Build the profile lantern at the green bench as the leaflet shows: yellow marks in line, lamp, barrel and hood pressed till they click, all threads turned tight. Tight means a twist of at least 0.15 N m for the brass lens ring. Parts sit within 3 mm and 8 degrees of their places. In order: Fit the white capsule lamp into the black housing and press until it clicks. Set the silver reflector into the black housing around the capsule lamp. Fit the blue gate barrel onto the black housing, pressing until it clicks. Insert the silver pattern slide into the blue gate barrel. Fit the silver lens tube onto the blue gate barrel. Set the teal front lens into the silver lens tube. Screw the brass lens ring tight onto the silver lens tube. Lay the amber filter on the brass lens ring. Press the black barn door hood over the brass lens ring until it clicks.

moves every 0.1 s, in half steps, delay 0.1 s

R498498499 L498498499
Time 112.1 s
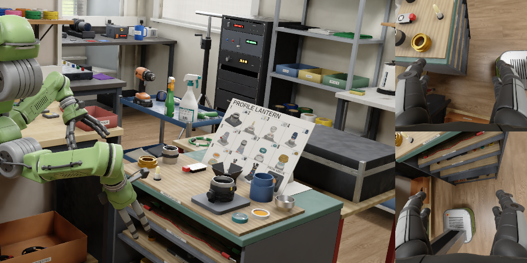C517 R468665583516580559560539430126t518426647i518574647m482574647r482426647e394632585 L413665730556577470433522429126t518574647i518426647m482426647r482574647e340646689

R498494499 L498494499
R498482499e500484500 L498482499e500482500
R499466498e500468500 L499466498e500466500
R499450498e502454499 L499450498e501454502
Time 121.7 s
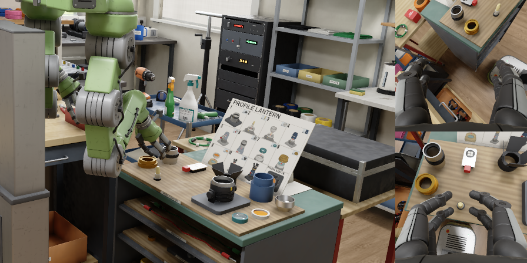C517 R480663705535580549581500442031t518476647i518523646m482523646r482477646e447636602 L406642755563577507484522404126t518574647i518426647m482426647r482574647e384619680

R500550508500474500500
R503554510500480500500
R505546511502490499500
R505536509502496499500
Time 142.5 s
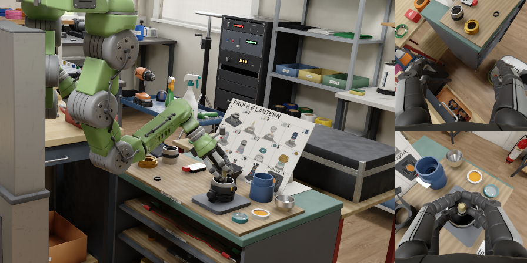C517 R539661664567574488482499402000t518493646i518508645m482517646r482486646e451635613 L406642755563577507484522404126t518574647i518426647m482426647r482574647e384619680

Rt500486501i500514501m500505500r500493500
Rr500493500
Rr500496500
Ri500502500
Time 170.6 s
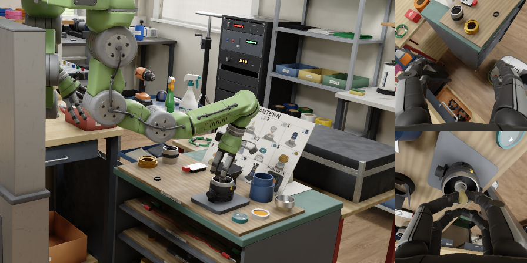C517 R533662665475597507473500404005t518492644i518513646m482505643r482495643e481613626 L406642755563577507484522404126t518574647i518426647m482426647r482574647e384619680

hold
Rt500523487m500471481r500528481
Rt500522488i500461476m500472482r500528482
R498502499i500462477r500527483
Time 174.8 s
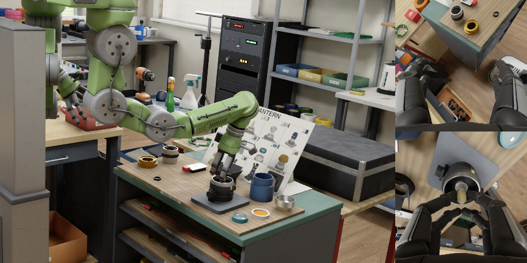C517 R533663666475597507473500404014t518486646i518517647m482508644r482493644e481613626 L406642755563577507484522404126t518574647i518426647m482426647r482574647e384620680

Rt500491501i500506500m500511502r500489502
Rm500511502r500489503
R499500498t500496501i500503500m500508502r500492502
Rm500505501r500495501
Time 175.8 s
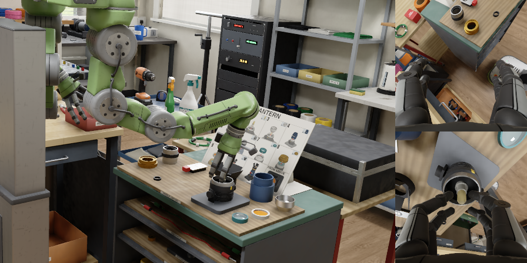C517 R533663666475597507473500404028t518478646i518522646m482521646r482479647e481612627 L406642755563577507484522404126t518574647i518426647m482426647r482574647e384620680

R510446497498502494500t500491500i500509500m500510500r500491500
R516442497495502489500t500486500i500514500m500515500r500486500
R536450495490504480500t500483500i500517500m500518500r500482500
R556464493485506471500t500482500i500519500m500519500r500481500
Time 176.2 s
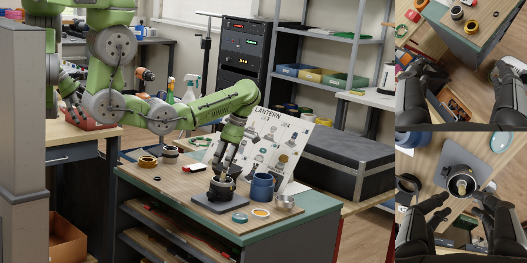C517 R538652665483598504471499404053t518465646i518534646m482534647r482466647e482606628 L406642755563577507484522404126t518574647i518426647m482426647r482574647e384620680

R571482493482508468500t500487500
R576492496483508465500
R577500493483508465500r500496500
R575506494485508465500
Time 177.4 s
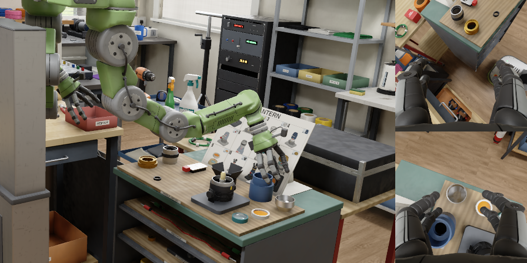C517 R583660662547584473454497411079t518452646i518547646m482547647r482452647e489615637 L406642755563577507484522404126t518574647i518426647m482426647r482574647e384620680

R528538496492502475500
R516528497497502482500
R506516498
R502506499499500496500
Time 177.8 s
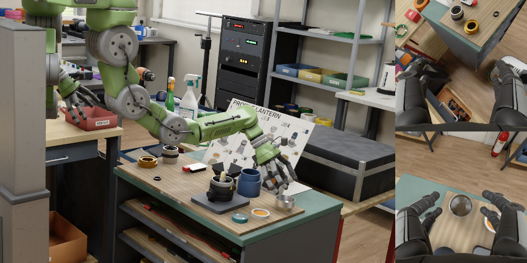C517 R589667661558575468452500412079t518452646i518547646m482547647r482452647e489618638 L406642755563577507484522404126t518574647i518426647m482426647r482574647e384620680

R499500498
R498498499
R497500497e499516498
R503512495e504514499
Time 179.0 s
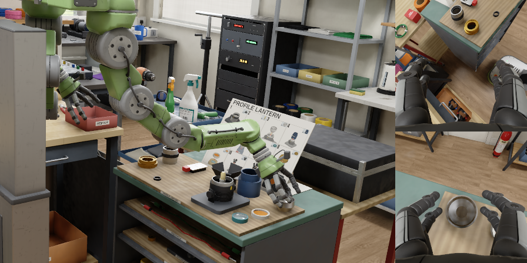C517 R593677659559574468452500412079t518452646i518547646m482547647r482452647e491620637 L406642755563577507484522404126t518574647i518426647m482426647r482574647e384620680

Rt500504500i500497500m500497500r500502499
Rt500509500i500491500m500492500r500508500
Rt500511500i500489500m500489500r500511500
Rt500503500i500495500m500495500r500505500
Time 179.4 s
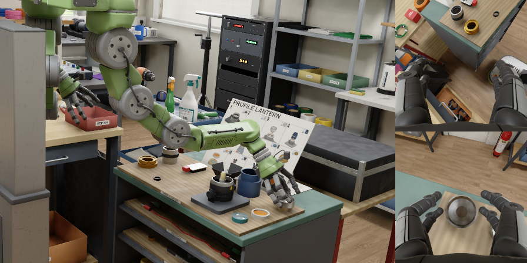C517 R593677660559574468453500412069t518458646i518543646m482543647r482456647e491620638 L406642755563577507484522404126t518574647i518426647m482426647r482574647e384620680

Rt500509499i500487498m500487498r500513498
Rt500502500i500497500m500499500r500503500
Rt500505500i500493500m500493500r500507500
Rt500499500i500503501m500498500r500503500
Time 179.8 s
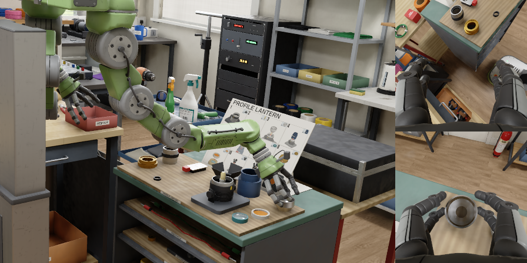C517 R593677660559574468453500412052t518466646i518533646m482539647r482461647e491620638 L406642755563577507484522404126t518574647i518426647m482426647r482574647e384620680

Rt500499501m500497500
Rm500496500r500504500
hold
Rm500495500r500505500
Rm500494500
Rr500506499
Rm500494499
R499498498m500493499r500507499
R499496498
Rm500492499r500508499
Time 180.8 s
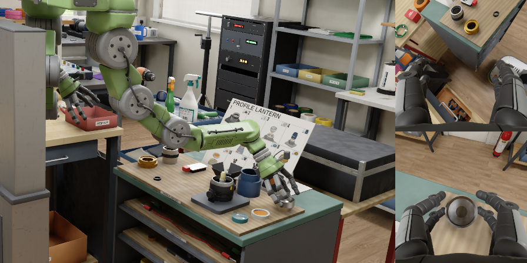C517 R593677659559574468453500412056t518464647i518536646m482538647r482462647e491620638 L406642755563577507484522404126t518574647i518426647m482426647r482574647e384620680

hold
Rr500509499
Rm500491499
R498490501
R498474499r500510499
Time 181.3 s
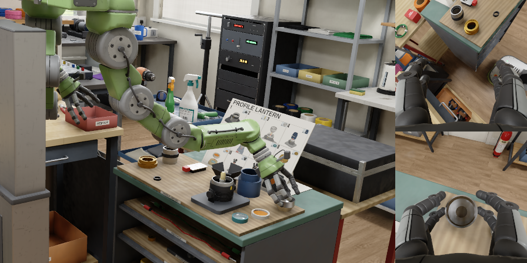C517 R593676659559574468452500412056t518464647i518536646m482538647r482462647e491620638 L406642755563577507484522404126t518574647i518426647m482426647r482574647e384620680

R491452499501494502500m500490499
R483434499501484504500
R464422498502476506500m500489499r500511499
R443420499502472506500m500489498
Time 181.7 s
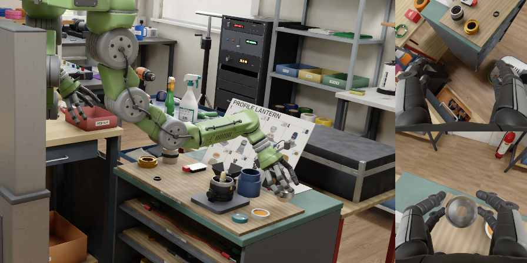C517 R589664660560576475461500408056t518464647i518536646m482538647r482462647e486622634 L407642755563577507484522404126t518574647i518426647m482426647r482574647e384620680

R423426501501470504500
R411434504501468502500m500488498r500512498
R405444504501470502500
R403454503501470502500m500488498r500513498
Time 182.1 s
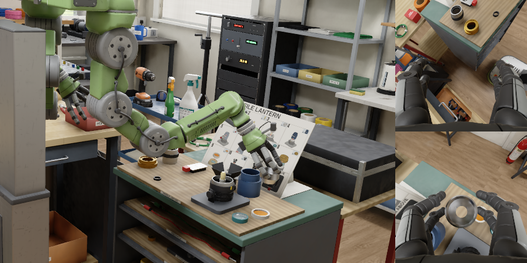C517 R572651660563577489482501402056t518464647i518536646m482538647r482462647e472626626 L406642755563577507484522404126t518574647i518426647m482426647r482574647e384620680

R399462504501470502500
R397470504500468500500m500487498r500513498
R394476503499468498500r500514498
R392484502499470498500
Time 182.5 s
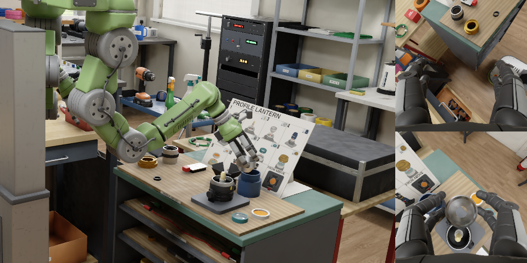C517 R552644661564577503505501400056t518464647i518536646m482538647r482462647e456628616 L406642755563577507484522404126t518574647i518426647m482426647r482574647e383620680

R398490502501472496500m500486498
R407500503501474496500r500515498
R428508503501478496500
R450514501499484498500m500485498
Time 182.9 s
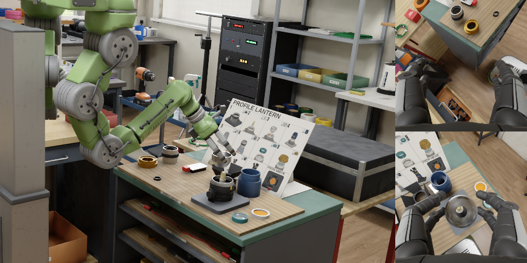C517 R533643662565574516523500403056t518464647i518536646m482538647r482462647e442629604 L406642755563577507484522404126t518574647i518426647m482426647r482574647e383620680

R473512500r500516497
R487508500500496500500
hold
Rm500484497r500516497
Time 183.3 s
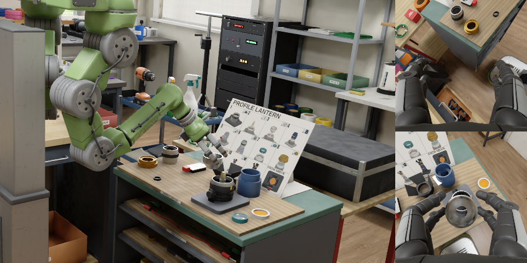C517 R529645662565574518527500404056t518464647i518536646m482538647r482463647e439629601 L406642755563577507484522404126t518574647i518426647m482426647r482574647e384620680

hold
R507500502m500483497r500517497
R523504506
R536508508
R545512509m500482497
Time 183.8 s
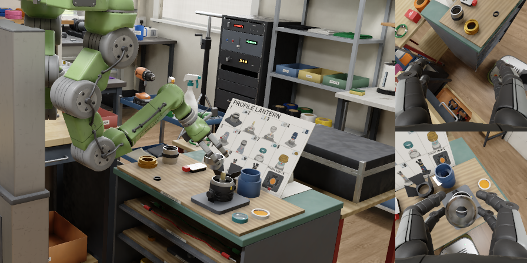C517 R532645663565574518527500404056t518464647i518536646m482538647r482463647e442630604 L406642755563577507484522404126t518574647i518426647m482426647r482574647e384620680

R538520509r500518497
R525528505
R509536501
R499536498m500481497
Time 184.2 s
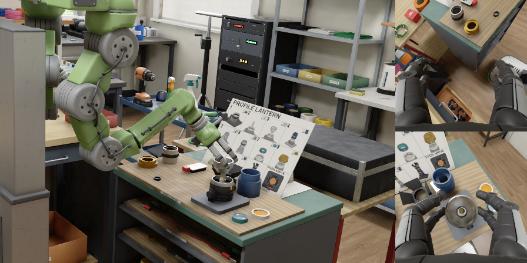C517 R539650665564574518527500404056t518464647i518536646m482538647r482463647e444631606 L406642755563577507484522404126t518574647i518426647m482426647r482574647e384620680

R497536497r500519497
R498532499
R499528498m500480496
R498520501r500520496
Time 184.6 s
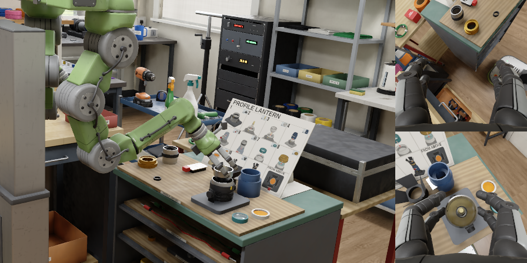C517 R539657665565574518527500404056t518464647i518536646m482538647r482463647e443632605 L406642755563577507484522404126t518574647i518426647m482426647r482574647e384620680

R498516501
R500516500
R499514498m500479496
Rr500520496
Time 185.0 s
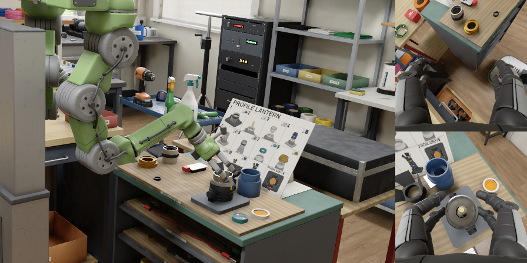C517 R539661665565574518527500404056t518464647i518536646m482538647r482463646e442633605 L406642755563577507484522404126t518574647i518426647m482426647r482574647e384620680

hold
Rm500478496r500521496
hold
Rt500494499i500506500m500484497r500515497
Rt500489500i500511500m500490499r500508499
Rt500489499i500511500m500493499r500506499
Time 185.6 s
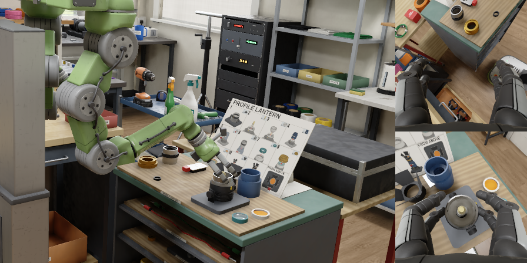C517 R539661665565574518527500404058t518463647i518537646m482538647r482463646e442633605 L406642755563577507484522404126t518574647i518426647m482426647r482574647e384620680

Rt500493500i500508500m500495500r500504500
Rm500497500r500502500
Rm500499500r500501500
Rm500501500r500499500
Rm500502500r500497500
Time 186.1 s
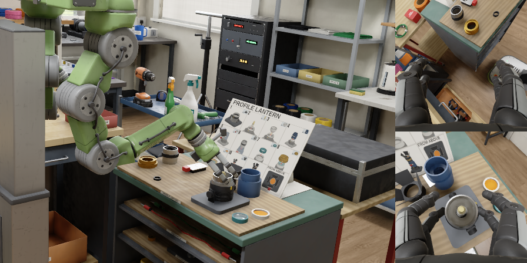C517 R539662665565574518527500404080t518452647i518548647m482539647r482461647e442633604 L406642755563577507484522404126t518574647i518426647m482426647r482574647e384620680

Rm500503500r500496500
Rm500504500r500494500
Rm500505500r500494500
Rm500506500r500495500
hold
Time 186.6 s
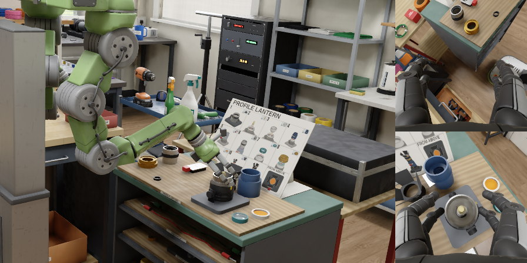C517 R539662665565574518527500404080t518452647i518548647m482544647r482455647e442633604 L406642755563577507484522404126t518574647i518426647m482426647r482574647e384620680

Rr500498500
Rm500502500
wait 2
R493484496
R489470497t500503500i500497500m500497500r500503500
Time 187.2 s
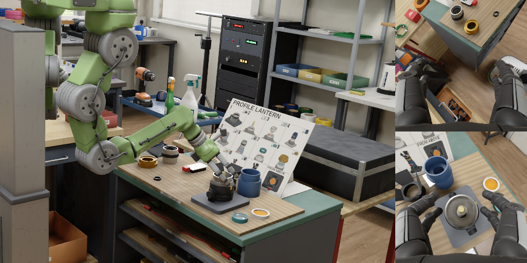C517 R539662665565574518527500404080t518452647i518548647m482548647r482453647e442633604 L406642755563577507484522404126t518574647i518426647m482426647r482574647e384620680

R495460504494496506500i500496500m500496500r500504500
R508462512488492514500t500509500i500487500m500487500r500513500
R525474522486488521500t500499500i500499500m500499500r500501500
R535492533482484524500t500507499i500489499m500489499r500510499
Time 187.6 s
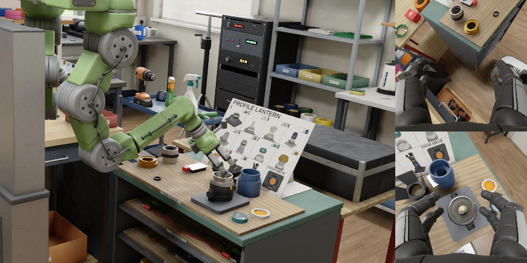C517 R538655666561577517529497404072t518456647i518543647m482544647r482457647e446631607 L406642755563577507484522404126t518574647i518426647m482426647r482574647e384620680

R541502538481482527500t500498500i500504500m500504500r500496500
R543506537483482526500
R540508536485482526500
R538508534485482527500r500497500
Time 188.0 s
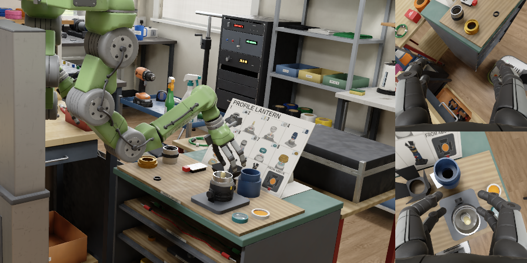C517 R546655673545589512541492409068t518457647i518541647m482541647r482459647e462627620 L406642755563577507484522404126t518574647i518426647m482426647r482574647e383620680

R538510534485480527500
R540510534487480527500
R540512534487480527500
R540512534489480526500
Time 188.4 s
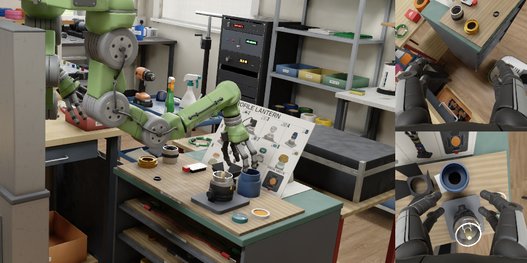C517 R554658682523597506557492418072t518456647i518544647m482544647r482457647e483616635 L406642755563577507484522404126t518574647i518426647m482426647r482574647e384620680

R537512533491480526500
R533510532492482523500
R526504523495486518500
R517500516498490513500
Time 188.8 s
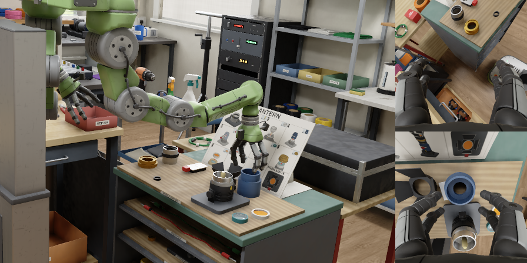C517 R562661689504600500568497427072t518456647i518544647m482544647r482456647e497604645 L407642755563577507484522404126t518574647i518426647m482426647r482574647e384620680

hold
hold
hold
hold
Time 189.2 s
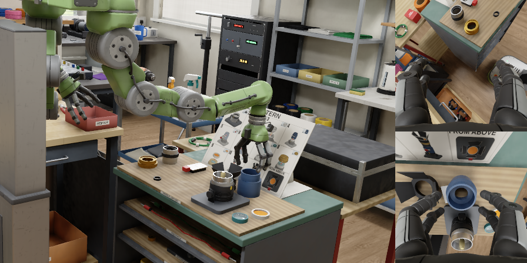C517 R563661690500600500570500429072t518456647i518544647m482544647r482456647e500602646 L406642755563577507484522404126t518574647i518426647m482426647r482574647e384620680

R499512498
R500528500
R499538498
R498536499
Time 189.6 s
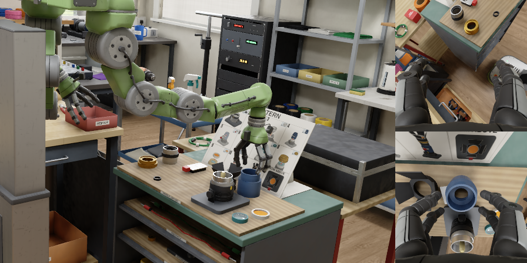C517 R563664690500600500570500429072t518456647i518544647m482544647r482456647e500603646 L406642755563577507484522404126t518574647i518426647m482426647r482574647e384620680

R498530499
R498522499
R498512499
hold
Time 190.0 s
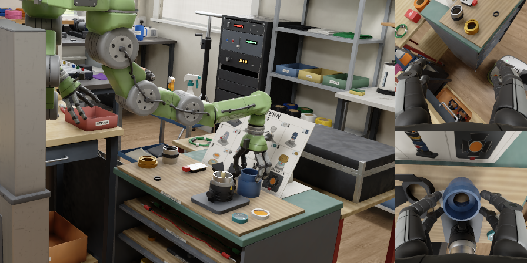C517 R563671690500600500570500429072t518456647i518544647m482544647r482456647e500605646 L406642755563577507484522404126t518574647i518426647m482426647r482574647e384620680

hold
Rt500503500i500497500m500497500r500503500
Rt500508500i500492500m500492500r500508500
Rt500512500i500488500m500488500r500512500
Rt500508500i500493500m500493500r500507500
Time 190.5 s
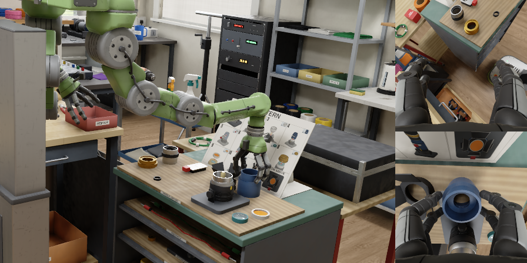C517 R563671690500600500570500429063t518461647i518539647m482540647r482461647e500605646 L406642755563577507484522404126t518574647i518426647m482426647r482574647e384620680

Rt500510498i500484497m500484497r500515497
Rt500526492i500460486m500460486r500540486
Rt500541481i500442468m500441468r500558468
Rt500543479i500439464m500439464r500561464
Rt500542480
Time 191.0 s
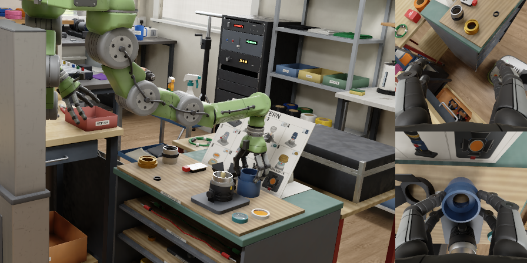C517 R563671690500600500570500429054t519467646i518537647m482538647r482463647e500605646 L406642755563577507484522404126t518574647i518426647m482426647r482574647e384620680

hold
hold
R499484496500506500500
R499468496500516500500
R499454498502540499500
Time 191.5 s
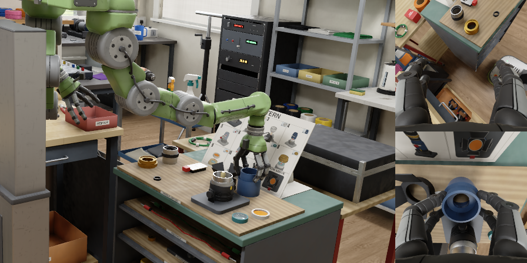C517 R563668690500600500567500426054t519468646i518537647m482538647r482463647e500604646 L406642755563577507484522404126t518574647i518426647m482426647r482574647e384620680

R495452497500564500500
R494446495500584500500
R492442494500596500500
R490440488500602500500
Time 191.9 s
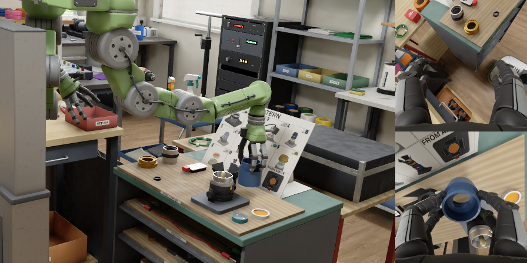C517 R562658690501600500518500402054t520468646i518537647m482538647r482463647e499603645 L406642755563577507484522404126t518574647i518426647m482426647r482574647e384620680

R487442485501604502500
R482442482501604502500
R479446479501604502500
R473450475500604500500
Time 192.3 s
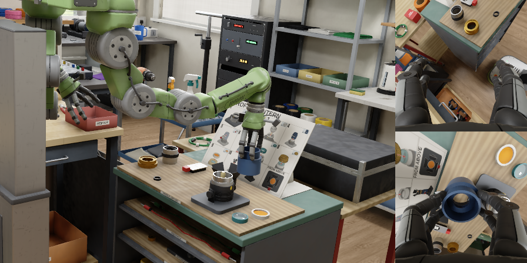C517 R560648687500600501455501411054t520468646i518537647m482538647r482463647e498603644 L406642755563577507484522404126t518574647i518426647m482426647r482574647e384620680

R470454471501604502500
R467460468501604502500
R464464465501604502500
R461472462499604502500
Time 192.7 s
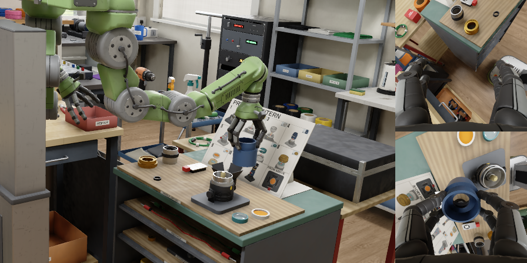C517 R553639680501600502404501473054t520468646i518537647m482538647r482463647e493604639 L406642755563577507484522404126t518574647i518426647m482426647r482574647e384620680

R460480460499602504500
R457490457499602504500
R457498457501602502500
R461506462499592502500
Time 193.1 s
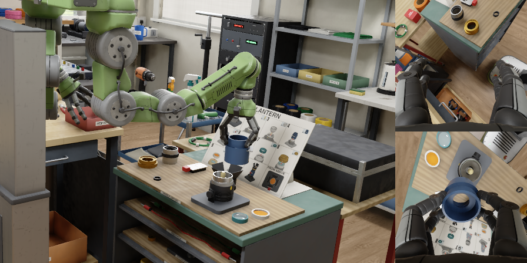C517 R546636673500600502407500536054t520468646i518537647m482538647r482463647e487602634 L406642755563577507484522404126t518574647i518426647m482426647r482574647e384620680

R467514468499578502500
R478516477499558502500
R488514487501538502500
R494506494501518502500
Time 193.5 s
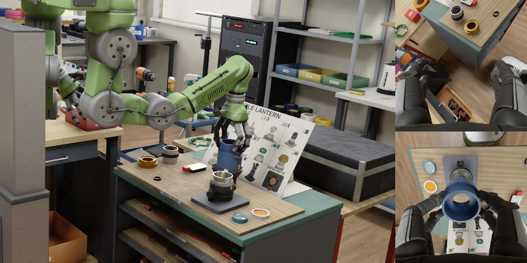C517 R541639667500600501438499578054t520468646i518537647m482538647r482463647e480605629 L406642755563577507484522404126t518574647i518426647m482426647r482574647e383620680

hold
hold
hold
R487504491
R479512486e477506486
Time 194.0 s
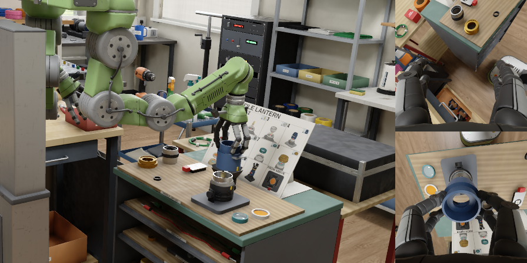C517 R540639667500600501440499580054t520468646i518537647m482538647r482463647e479605628 L406642755563577507484522404126t518574647i518426647m482426647r482574647e384620680

R478520484e474510485
R484526488e479512487
R492534494e487516491
R498534499e490512495
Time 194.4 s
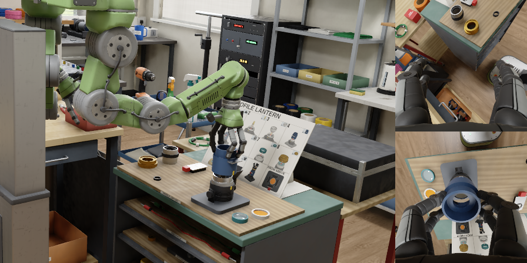C517 R537643664500600501440499580054t520468646i518537647m482538647r482463647e475607626 L406642755563577507484522404126t518574647i518426647m482426647r482574647e384620680

R499528498e495510497
R499518498e495508497
R499512498
R498510499
